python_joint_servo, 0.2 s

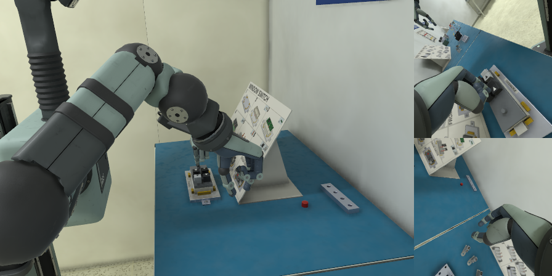R joints 154 69 72 127 80 -19 -47, 400 -261 233, 1 0 -100, 94 33 1, 8, tips 12 25 105, 13 54 105, 5 36 62, -8 34 55. L joints 145 58 34 123 35 -36 -109, 378 196 77, -1 2 -100, 1 100 2, 0, tips 18 -37 68, 14 -40 104, 5 -37 62, -8 -34 55. Torso joints 664. Base. Camera 279 -763 517, 13 93 -35, 99 -16 -6
right.servo_j([2.681, 1.200, 1.253, 2.210, 1.397, -0.324, -0.815])
right.gripper.move(0.008)
right.move_thumb(0.012, 0.025, 0.105)
right.move_index(0.013, 0.054, 0.105)
right.move_middle(0.005, 0.036, 0.062)
right.move_ring(-0.008, 0.034, 0.055)
left.servo_j([2.528, 1.008, 0.590, 2.144, 0.606, -0.624, -1.899])
left.gripper.move(0.000)
left.move_thumb(0.018, -0.037, 0.068)
left.move_index(0.014, -0.040, 0.104)
left.move_middle(0.005, -0.037, 0.062)
left.move_ring(-0.008, -0.034, 0.055)
torso.move(0.664)
base.move(0.000, 0.000, 0.000)

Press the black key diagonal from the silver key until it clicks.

right.servo_j([2.680, 1.200, 1.253, 2.211, 1.396, -0.323, -0.814])
right.move_thumb(0.013, 0.025, 0.105)
left.servo_j([2.497, 0.972, 0.597, 2.080, 0.587, -0.654, -1.912])
left.move_index(0.014, -0.042, 0.105)
left.move_middle(0.005, -0.037, 0.063)
